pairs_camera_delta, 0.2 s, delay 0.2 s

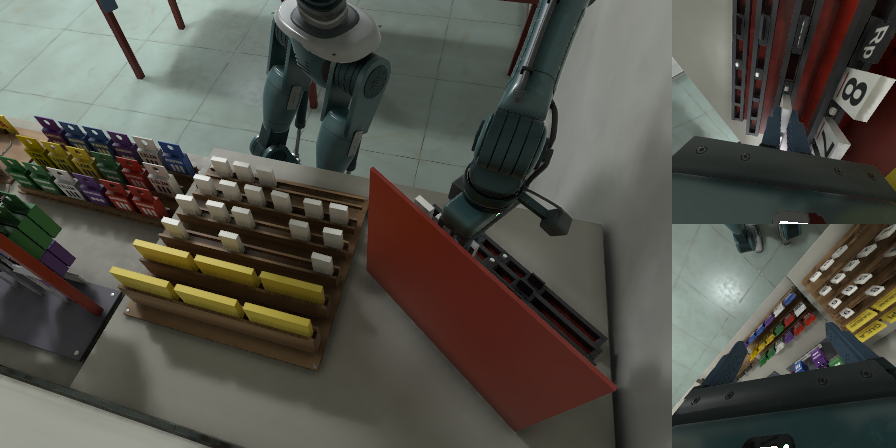R -375 -364 640, 4 55 84, 65 62 -44, 110. L 196 26 622, 5 54 84, -79 53 -29, 10. Base. Camera 695, -4 -55 -84

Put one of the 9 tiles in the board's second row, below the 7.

L: position x=+0 y=+2 z=+4 rotation rx=-0.1 ry=+0.0 rz=-0.1 grip=+17 | base forward=+0 left=+0 turn_left=+0.0
